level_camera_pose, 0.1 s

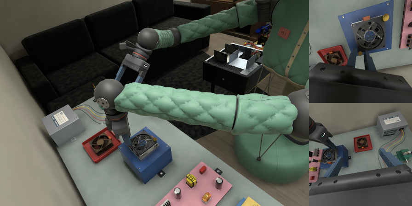R -190 443 647, -57 64 -51, -66 0 75, 108. L -179 534 439, 0 100 0, 23 0 -97, 22. Camera 670, -10 65 75, 99 15 0
R453611412443564449434500575108 L455633360500600500523500403022

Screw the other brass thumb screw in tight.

L457626360502600501537500407031
